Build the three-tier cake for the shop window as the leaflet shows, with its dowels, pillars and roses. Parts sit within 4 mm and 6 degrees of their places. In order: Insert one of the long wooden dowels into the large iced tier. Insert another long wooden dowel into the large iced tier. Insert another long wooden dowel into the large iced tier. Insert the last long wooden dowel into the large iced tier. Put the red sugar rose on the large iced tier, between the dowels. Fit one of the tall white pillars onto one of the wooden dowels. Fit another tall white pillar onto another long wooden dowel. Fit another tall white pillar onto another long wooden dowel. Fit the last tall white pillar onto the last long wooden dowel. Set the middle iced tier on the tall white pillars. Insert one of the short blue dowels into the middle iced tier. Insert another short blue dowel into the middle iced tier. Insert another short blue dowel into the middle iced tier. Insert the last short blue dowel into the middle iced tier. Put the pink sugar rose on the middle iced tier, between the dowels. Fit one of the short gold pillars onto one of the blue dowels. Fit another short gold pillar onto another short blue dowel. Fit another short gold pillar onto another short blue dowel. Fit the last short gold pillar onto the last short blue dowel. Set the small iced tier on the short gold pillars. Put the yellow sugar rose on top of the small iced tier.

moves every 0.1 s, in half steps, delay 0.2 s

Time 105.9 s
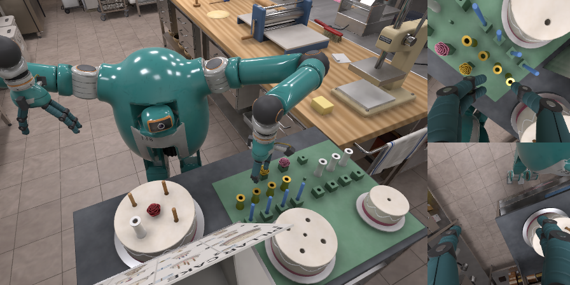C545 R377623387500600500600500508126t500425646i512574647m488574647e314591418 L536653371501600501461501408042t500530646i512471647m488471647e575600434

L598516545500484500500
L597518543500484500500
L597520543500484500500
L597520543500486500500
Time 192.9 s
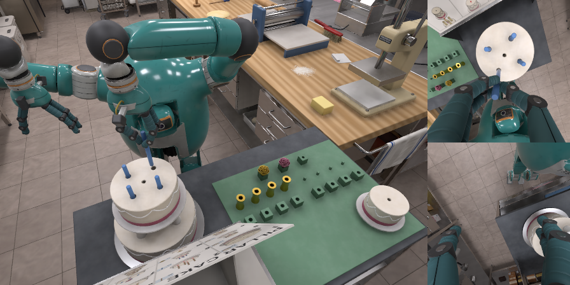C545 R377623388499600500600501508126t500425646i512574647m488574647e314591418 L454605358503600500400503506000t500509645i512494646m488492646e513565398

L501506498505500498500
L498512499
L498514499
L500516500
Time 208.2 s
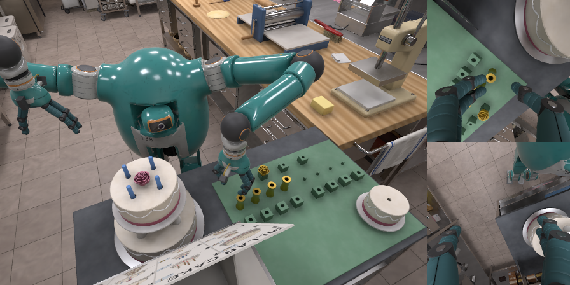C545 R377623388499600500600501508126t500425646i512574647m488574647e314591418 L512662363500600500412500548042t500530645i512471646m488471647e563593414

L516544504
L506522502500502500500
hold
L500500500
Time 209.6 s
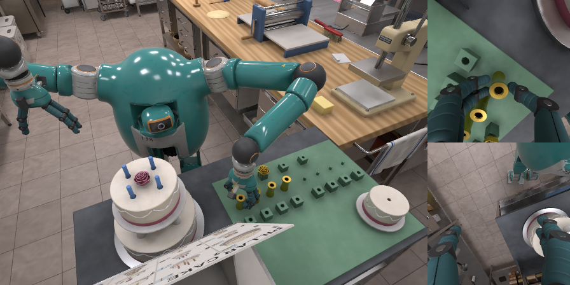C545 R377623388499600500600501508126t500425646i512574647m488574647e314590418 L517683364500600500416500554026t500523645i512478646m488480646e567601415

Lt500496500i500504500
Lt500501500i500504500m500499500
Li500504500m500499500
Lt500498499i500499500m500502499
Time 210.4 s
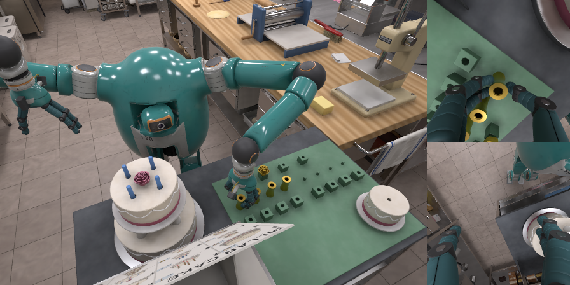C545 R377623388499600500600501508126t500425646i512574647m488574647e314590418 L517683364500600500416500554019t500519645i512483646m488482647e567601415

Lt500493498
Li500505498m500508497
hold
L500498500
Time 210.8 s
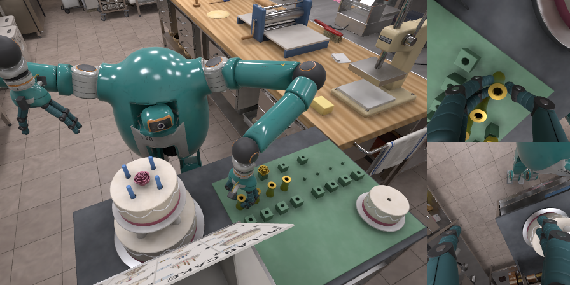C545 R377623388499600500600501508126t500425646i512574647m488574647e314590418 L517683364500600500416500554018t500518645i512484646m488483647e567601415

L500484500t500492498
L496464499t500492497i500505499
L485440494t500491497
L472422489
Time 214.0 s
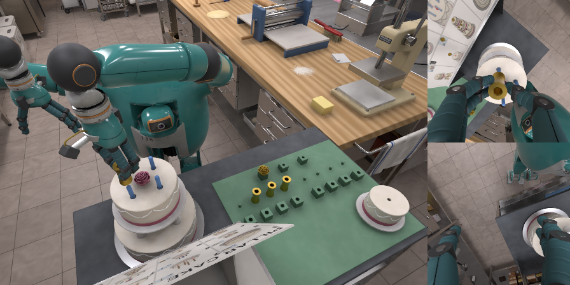C545 R377623388499600500600501508126t500425646i512574647m488574647e314591418 L446606336500600500416500554017t500518645i512485646m488483646e490576389

L502520501
L500520500
L500526500
L500534500
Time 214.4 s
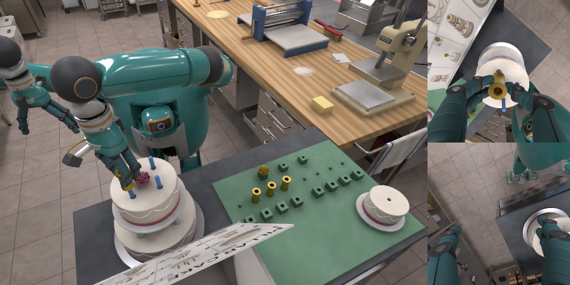C545 R377623388499600500600501508126t500425646i512574647m488574647e314591418 L446611336501600500416501554017t500518645i512485646m488483646e493577388

L500538500
L500538500e515506495
L500528500
L500516500
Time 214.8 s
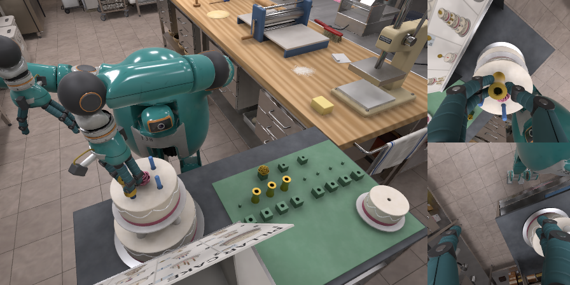C545 R377623387499600500600501508126t500425646i512574647m488574647e314591418 L446618336501600500416501554017t500518645i512485646m488483646e497579387

L500508500
hold
hold
Lt500495499i500504499m500505499
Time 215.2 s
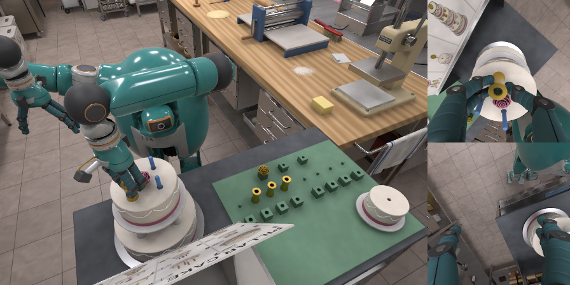C545 R377623388499600500600501508126t500425646i512574647m488574647e314591418 L446621336501600500416501554017t500518645i512485646m488483646e498579387

L500500500t500501500i500501500m500501500
L500490500t500501500i500498500m500499500
L500478500t500502500i500497500m500497500
L502462501t500503500i500496500m500496500
L509452506t500508500i500491500m500491500
L529456514t500509500i500489500m500491500
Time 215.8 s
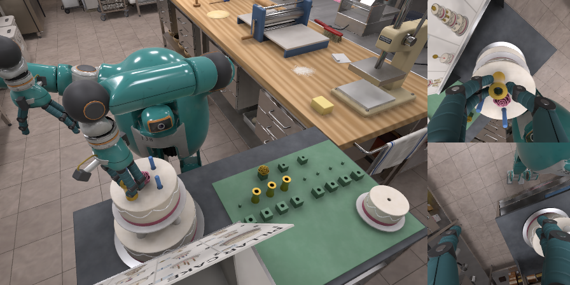C545 R377623387499600500600501508126t500425646i512574647m488574647e314591418 L446618336501600500416501554022t500521645i512482646m488481647e496578387

L552468521
L577484528
L595498538
L598510541
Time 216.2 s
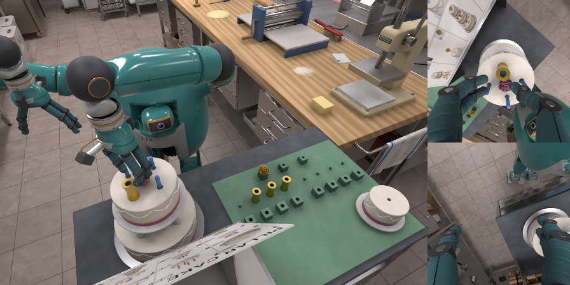C545 R377623388499600500600500508126t500425646i512574647m488574647e314591418 L452610338501600500416501554039t500529646i512473647m488473647e501575390

L594520540e605502533
L585540534502500501500e596512534
L578558531e589522531
L575568532e583528531
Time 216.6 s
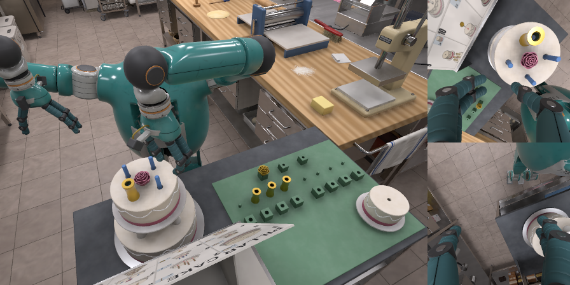C545 R377623388500600500600500508126t500425646i512574647m488574647e314591418 L473612347501600499416501554042t500530646i512471647m488471647e526574396

L574574531e579534534
L574572531e574532540
L572574531502500501500e566532539
L574578530
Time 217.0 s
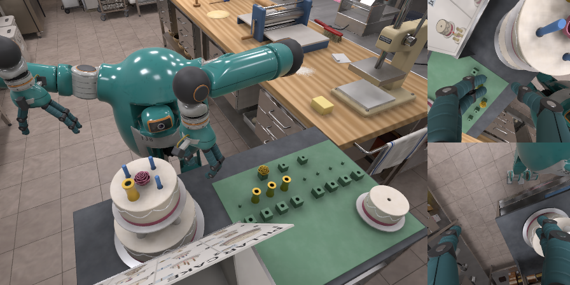C545 R377623387500600500600500508126t500425646i512574647m488574647e314590418 L492628354501600499416501554042t500530646i512471647m488471647e549581405

L572574529
L572574531
L572576531
L570576530
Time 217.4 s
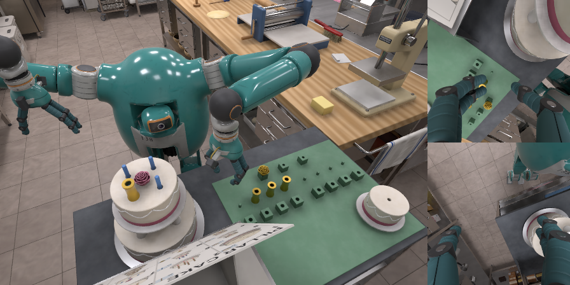C545 R377623387499600500600500508126t500425646i512574647m488574647e314591418 L508645361501600500416501554042t500530646i512471647m488471647e562589415

L569578527
L565578526499502502500
L557572525e524520542
L538560517e514512525
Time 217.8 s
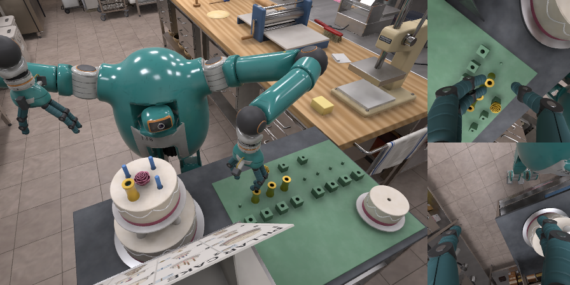C545 R377623388499600500600500508126t500425646i512574647m488574647e314591418 L524662367501600500416500554042t500530646i512471647m488471647e571596426

L519544507
L507524503
hold
hold
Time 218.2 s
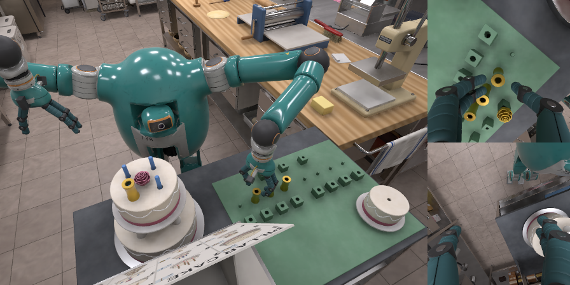C545 R377623388499600500600501508126t500425646i512574647m488574647e314591418 L531674370500600500416500554042t500530646i512471647m488471647e573599430

hold
hold
L498516499502500501500t500496500i500504500m500505500
L498534499t500495500i500505500m500506500
L500538500t500495500i500505500m500506500
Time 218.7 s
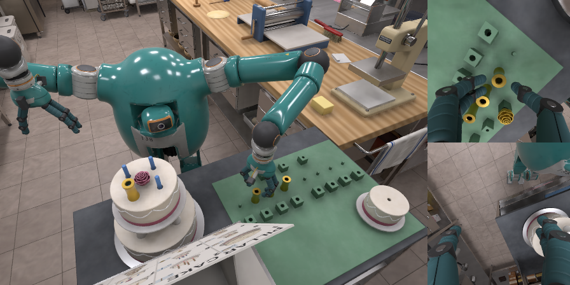C545 R377623388499600500600501508126t500425646i512574647m488574647e314591418 L531675370500600500416500554042t500530646i512471647m488471647e573599429

L500534500t500495500i500505500m500506500
L500520500t500495500i500505500m500506500
L500506500t500495500i500505500m500506500
Lt500495500i500505500m500506500
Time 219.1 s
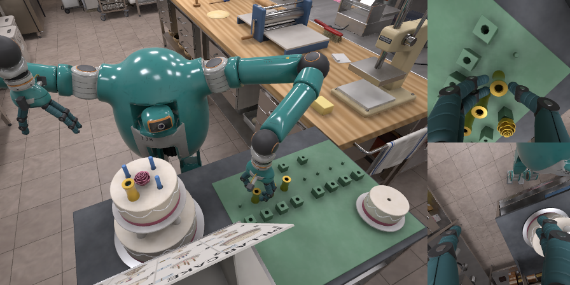C545 R377623388499600500600501508126t500425646i512574647m488574647e314591418 L531682370500600501416499554028t500523645i512477647m488479647e573601427

Lt500495500i500505500m500506500
Lt500501500i500505500m500501499
Lt500501500i500505500
Lt500496499i500501500m500504499
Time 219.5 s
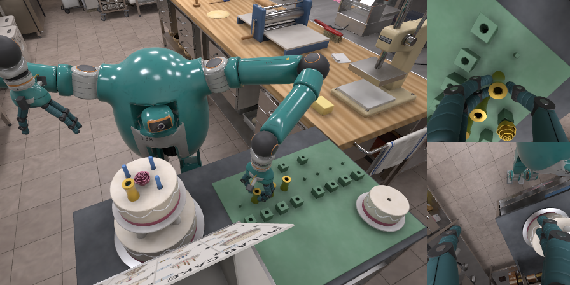C545 R377623388499600500600501508126t500425646i512574647m488574647e314591418 L531683370500600500416500554020t500520646i512483647m488483648e573601427

Lt500490497i500502499m500507498
hold
Lt500491497i500505498m500507498
L500498500i500506498m500508498
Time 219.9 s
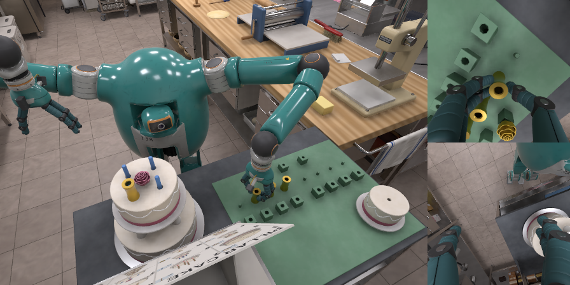C545 R377623388499600500600501508126t500425646i512574647m488574647e314591418 L531683370500600500416500554018t500519646i512483647m488484647e573601427

L500482500t500491497
L494460498500502500500
L479438494501510498500m500508497
L461424491501518498500i500507497
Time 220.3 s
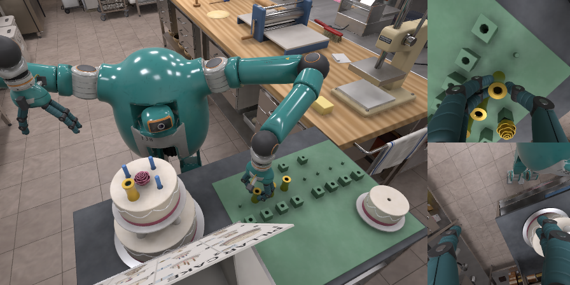C545 R377623387499600500600501508126t500425646i512574647m488574647e314591418 L531680370500600500416500554017t500518646i512484647m488484647e573600428

L445416487500524500500e478468474
L437416486502528501500
L432418486502532501500
L431418485500536500500
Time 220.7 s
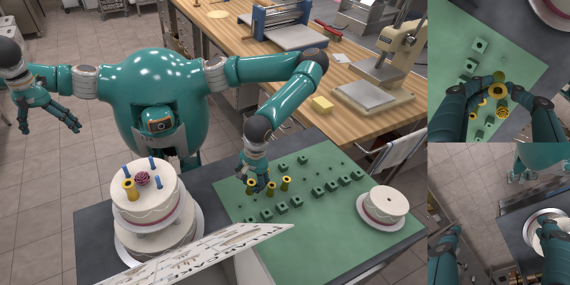C545 R377623387499600500600501508126t500425646i512574647m488574647e314591418 L522663368500600500425500566017t500518646i512484646m488485647e569594423

L431422483500536500500
L433424484500536500500
L435426485500536500500e453466462
L435428485500536500500
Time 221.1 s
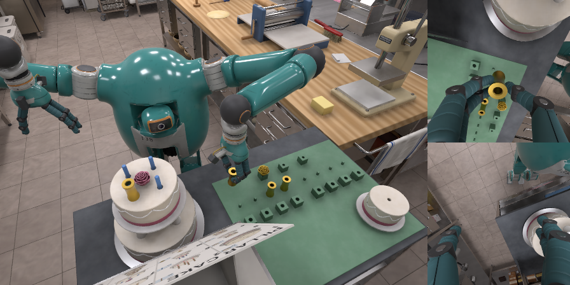C545 R377623388499600500600501508126t500425646i512574647m488574647e314591418 L506645365500600500445500584017t500518646i512484646m488485647e561588413

L437430486500536500500
L437432486500536500500
L435428485500538500500
L433430484500536500500
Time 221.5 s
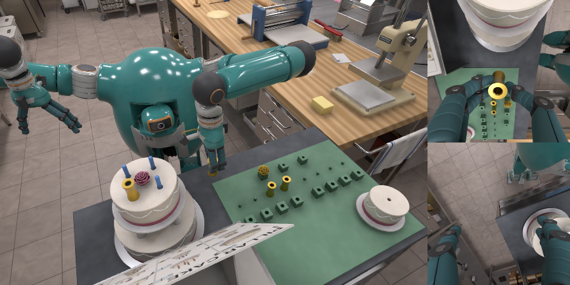C545 R377623388499600501600501508126t500425646i512574647m488574647e314591418 L492629362500600500471500596017t500518646i512484646m488485647e549581405

L431432483500536500500e430468470
L427432484500536500500e424468474
L420436483500536500500e415470475
L416442484500534500500e406462486
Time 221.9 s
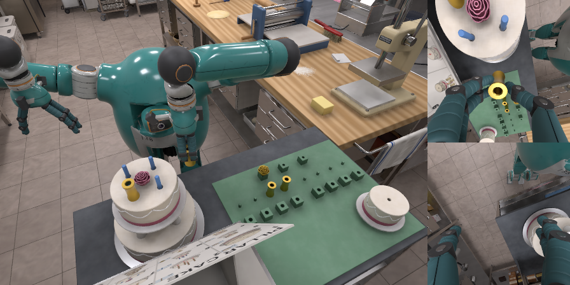C545 R377623387499600500600501508126t500425646i512574647m488574647e314591418 L477613358500600501499499600017t500518646i512484646m488485647e534575398

L409462479500532500500t500490496m500508497e401472484
L405478479498530499500t500489496m500509497e402488482
L405496479498526499500i500507498e405502479
L410500482497522501500i500508497e409504485
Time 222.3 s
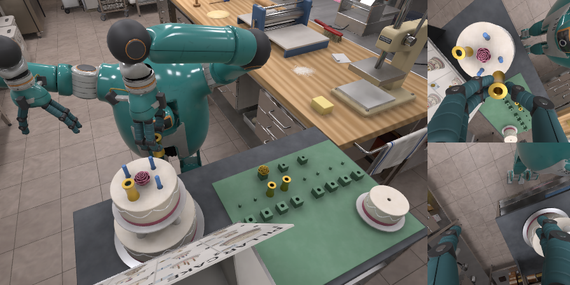C545 R377623388499600500600501508126t500425646i512574647m488574647e314590418 L458602355500600501525499597017t500518645i512484646m488485647e512570394

L437516486500514500500t500489496
L462520493
L484518496499502502500
hold
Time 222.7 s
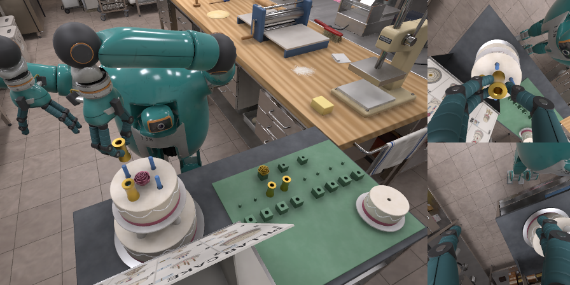C545 R377623387499600500600501508126t500425646i512574647m488574647e314591418 L442603351501600501538499593017t500518645i512484646m488485647e499571392

hold
hold
L501504503498500499500
L503508503497500497500
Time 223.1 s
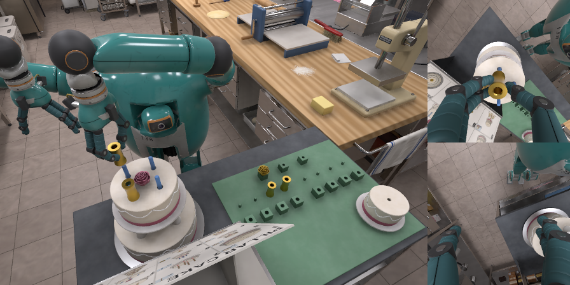C545 R377623388499600500600501508126t500425646i512574647m488574647e314591418 L440606351500600500539500592017t500518645i512484646m488485647e497572391

L504514501
L500520500
L500522500
L500520500
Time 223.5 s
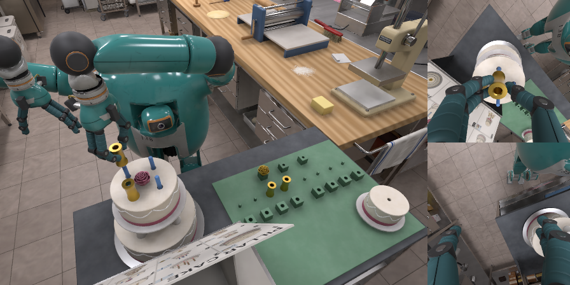C545 R377623388499600500600501508126t500425646i512574647m488574647e314591418 L440608351501600499539500592017t500518645i512484646m488485647e499573391

L500526500
L500534500
L500538500
L500536500
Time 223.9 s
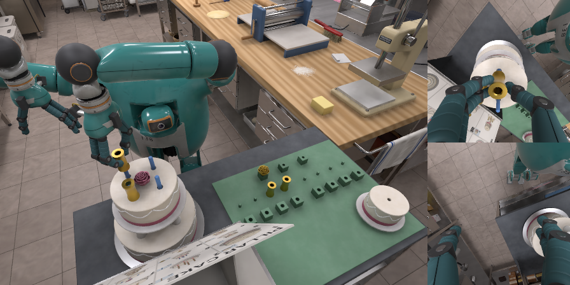C545 R377623388499600500600501508126t500425646i512574647m488574647e314591418 L440614351502600499538500592017t500518645i512484646m488485647e501575389

L500528500
L500516500
L500506500
hold
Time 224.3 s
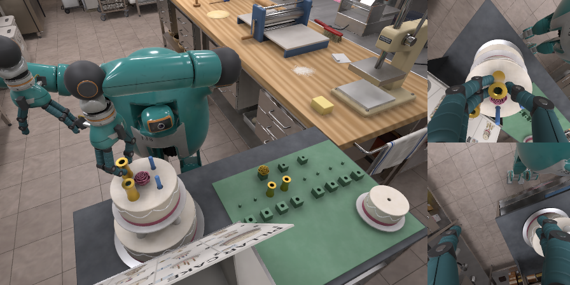C545 R377623387499600500600501508126t500425646i512574647m488574647e314591418 L440620351502600499538500592017t500518645i512484646m488485647e503577388

hold
Lt500491497i500506498m500507498
L500498500t500497499i500502499m500502499
L500488500t500501500i500499500m500499500
L502478501t500502500i500498500m500498500
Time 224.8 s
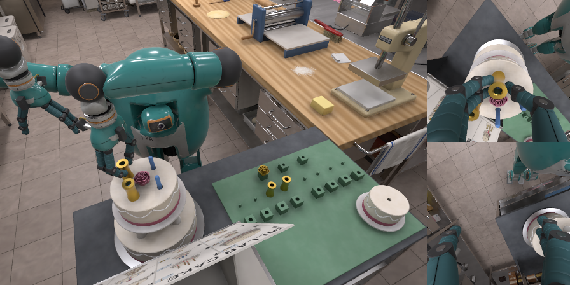C545 R377623388499600500600501508126t500425646i512574647m488574647e314591418 L440621351502600499538500592017t500518646i512484646m488484647e503577388

L504462501500498500500t500503500i500497500m500497500
L510452502500496500500t500504500i500496500m500496500
L529456507500492500500t500510500i500489500m500488500e517476517
L553468513500486500500i500491500e546478518
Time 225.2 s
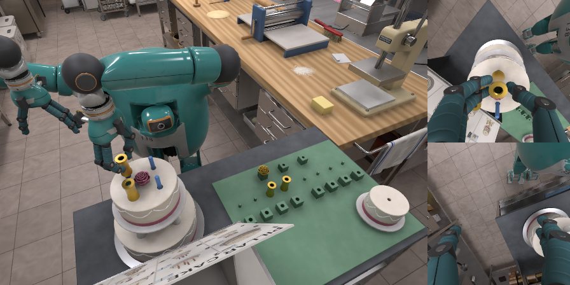C545 R377623387499600500600501508126t500425646i512574647m488574647e314591418 L441615351501600499538500593023t500521646i512481646m488482647e502576389

L581484519500480500500m500493499e578486520
L599502522500474500500e596496523
L606508525500472500500e603500532
L604518526502470501500e598506535
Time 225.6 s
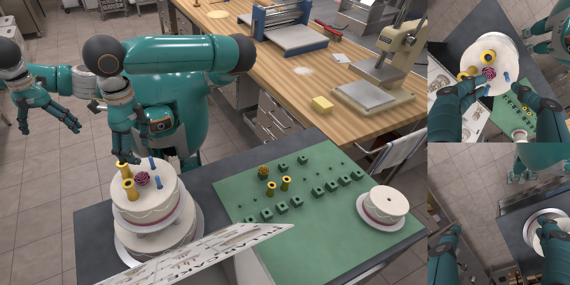C545 R377623387499600500600500508126t500425646i512574647m488574647e314591418 L457609355501600499523501597042t500530646i512472646m488471647e518571394

L596538523502468501500e592514534
L589552520502466501500
L586560521500466500500
L584562521500464500500
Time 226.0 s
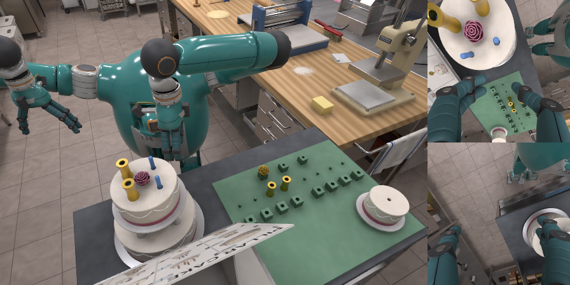C545 R377623387500600500600500508126t500425646i512574647m488574647e314591418 L479617360501600499499501600042t500531646i512472646m488471646e539574402

L586564521502464501500
L584564521502464501500e566526550
L584564521500464500500
L582564520500464500500
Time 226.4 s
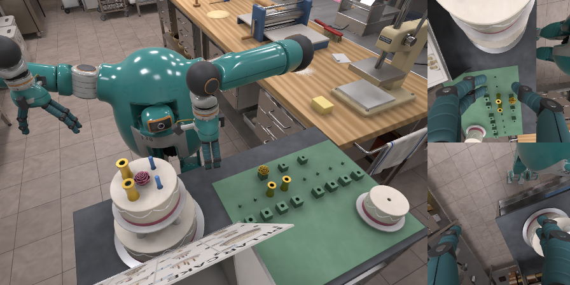C545 R377623388500600500600500508126t500425646i512574647m488574647e314591418 L498631365501600500472500596042t500531646i512472646m488471646e555581412

L584566522500464500500
L582566522500466500500
L582566522500466500500
L581566519500468500500
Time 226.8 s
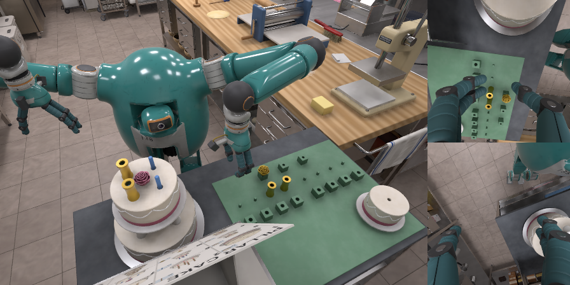C545 R377623388500600500600500508126t500425646i512574647m488574647e314591418 L514644369500600500449500586042t500531646i512472646m488471646e564586421

L581568519500470500500
L579568518500472500500
L574570519500476500500
L566568518500480500500
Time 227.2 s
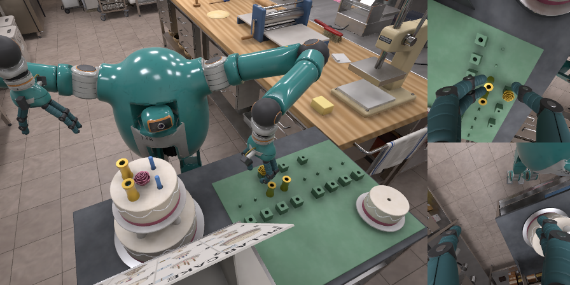C545 R377623388499600500600500508126t500425646i512574647m488574647e314591418 L534661374500600500428500570042t500531646i512472646m488471646e574595436

L544556513500488500500
L523542507500494500500
L508524501
L503506499
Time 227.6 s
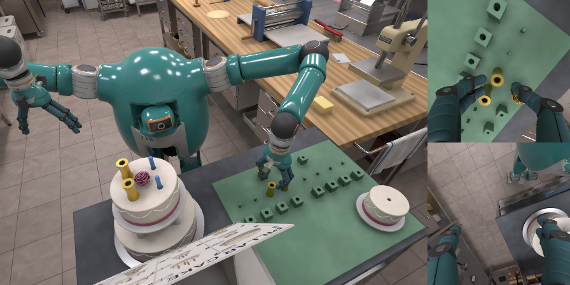C545 R377623388499600500600501508126t500425646i512574647m488574647e314591418 L545674376500600501421499561042t500531646i512472646m488471646e577599442

hold
hold
L500516500498500499500t500495499i500504500m500504500e501496498
L498532499e498498493
L498536499t500495500i500504500m500504500
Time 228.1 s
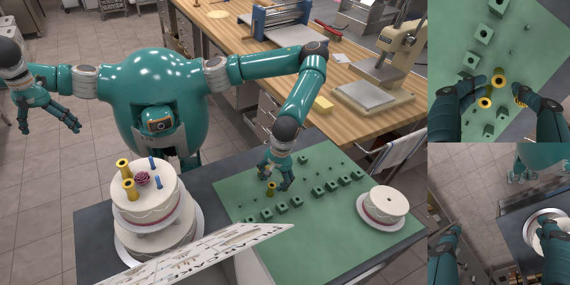C545 R377623388499600500600501508126t500425646i512574647m488574647e314591418 L545675376500600500421500561042t500530646i512472646m488471646e577599441

L500532500t500496500i500504500m500504500
L500520500t500496500i500504500m500504500
Lt500496500i500504500m500504500
Lt500496500i500504500m500504500
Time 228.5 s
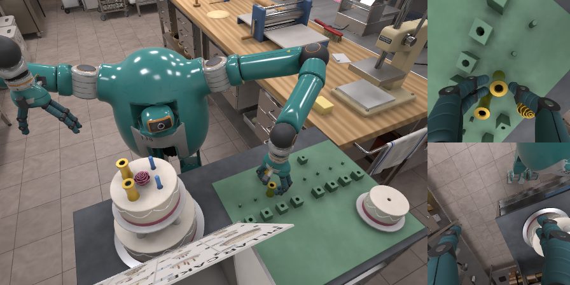C545 R377623387499600500600501508126t500425646i512574647m488574647e314591418 L545682376500600500421500561032t500525645i512476646m488476646e576599440

Lt500496500i500504500m500504500
Lt500496500i500504500m500504500
Lt500496500i500504500m500504500
Lt500501500i500501500m500499500
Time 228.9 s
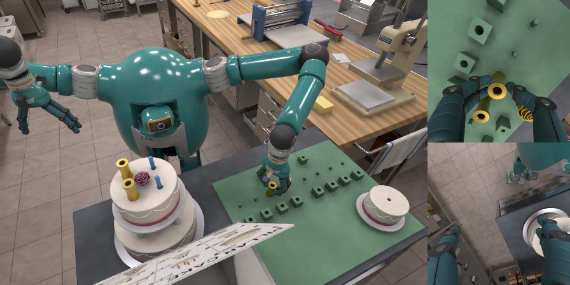C545 R377623388499600500600501508126t500425646i512574647m488574647e314591418 L545683376500600500421500561022t500520645i512481646m488481646e576600439

Lt500496498i500502499m500502499
Lt500492497i500505498m500505498
hold
hold
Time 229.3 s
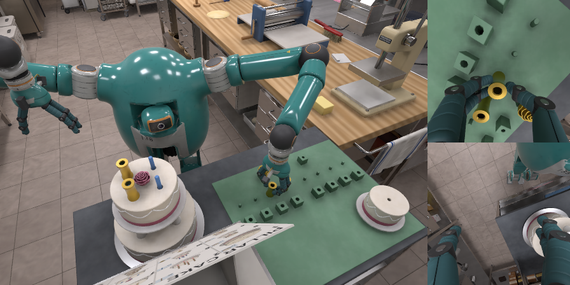C545 R377623388499600500600501508126t500425646i512574647m488574647e314591418 L545683376500600500421500561020t500519645i512482646m488481646e576600439

Lm500506499
hold
hold
hold
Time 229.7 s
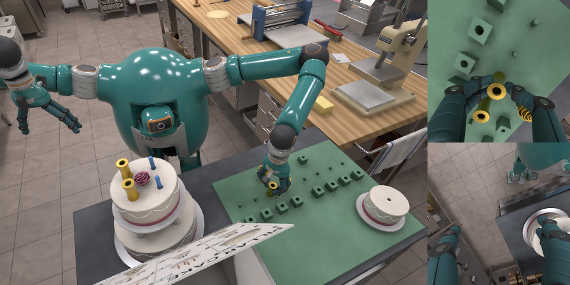C545 R377623388499600500600501508126t500425646i512574647m488574647e314591418 L545683376500600500421500561019t500518645i512483646m488482646e576600439

L500480500
L496460499
L480440490500504500500
L462430483500510500500
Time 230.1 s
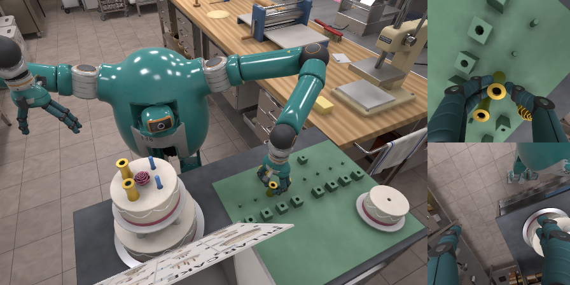C545 R377623387499600500600501508126t500425646i512574647m488574647e314591418 L545680376500600500421500561019t500518645i512483646m488482647e576599440

L445424476500516500500
L434424472500518500500
L431424468500520500500
L429426467502520501500e469468447
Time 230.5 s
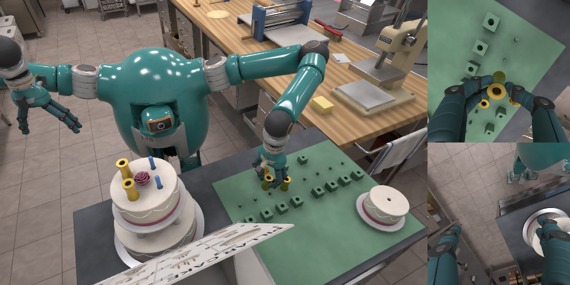C545 R377623388499600500600501508126t500425646i512574647m488574647e314591418 L537666373500600499426501567019t500518645i512483646m488482647e575596437

L426426469502522501500e462464444
L426428469500524500500e458466444
L426428469500524500500
L426430469500524500500
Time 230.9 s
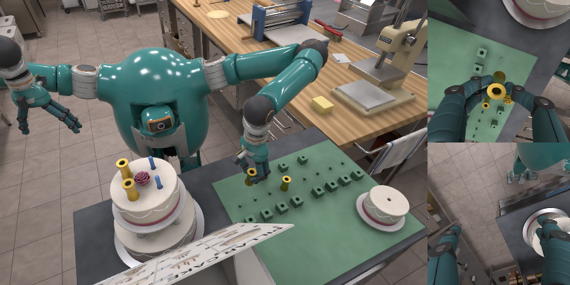C545 R377623388499600500600501508126t500425646i512574647m488574647e314590418 L522649366500600500437500578019t500518645i512483646m488482647e568590425

L426430469500524500500
L425430466500524500500
L425430468500524500500e433466452
L425430468500524500500e429466457
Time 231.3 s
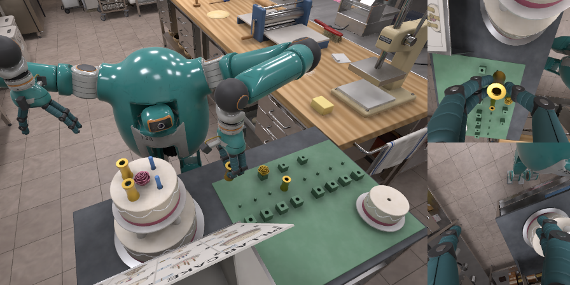C545 R377623388499600500600501508126t500425646i512574647m488574647e314590418 L505633359500600500453500588019t500518645i512483646m488482647e557583413

L425430468498522499500e424468459
L423430467498522499500
L423434467500520500500
L425436468500518500500
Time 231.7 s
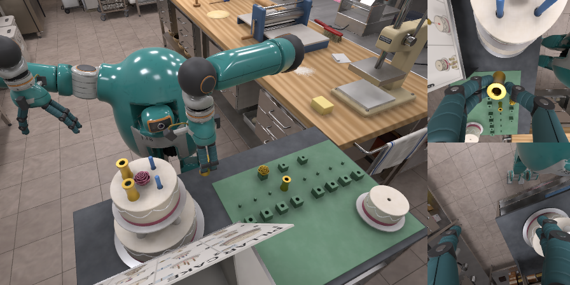C545 R377623388499600500600501508126t500425646i512574647m488574647e314591418 L486616352500600500472500596019t500518645i512483646m488482647e536575401

L425450468500516500500t500492497i500506498m500507497
L430468470498512499500i500507498m500508497
L449492477498506499500t500491497
L469510486i500507498m500508497
